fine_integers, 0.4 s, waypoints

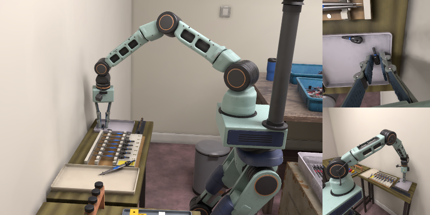R 607 -231 827, 3 -9 -100, 98 22 1, 18. Base. Camera 300 1355 1471, 2 -94 -33, -100 -3 4
60673,-23100,82664,19172,23848,-799,1800,0,0,0

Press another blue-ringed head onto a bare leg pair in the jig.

60675,-23103,82625,19176,23846,-793,0,17,0,0
